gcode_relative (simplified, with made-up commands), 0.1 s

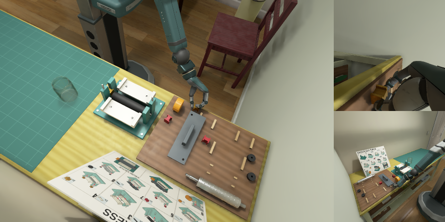R 708 -341 41, 24 -71 -66, 95 32 0, 12, tips 22 32 125, 24 70 127, 4 48 114. Base. Camera 722 -803 790, -14 44 -89, 88 47 9

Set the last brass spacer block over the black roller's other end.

G91 G1 X-0.4 Y-0.9 Z12.0 A0.0 B0.0 C0.0 S0.0
